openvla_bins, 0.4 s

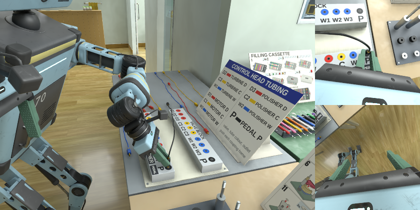R -229 75 312, -1 88 47, -8 47 -88, 110. L 26 174 640, 59 74 33, -11 47 -88, 14. Base. Camera 525, 1 -88 -47

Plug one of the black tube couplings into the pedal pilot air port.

128 128 128 128 128 128 255 128 134 131 128 127 129 0 128 128 128
